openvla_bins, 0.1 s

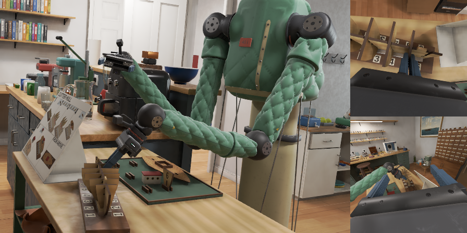R -236 -199 1602, -2 22 -97, -97 -23 -3, 110. L -214 157 1284, -67 74 -6, -28 -17 95, 5. Base. Camera 466, 9 -98 -15

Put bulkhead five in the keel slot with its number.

128 128 128 128 128 128 255 128 128 128 127 128 127 44 128 128 128
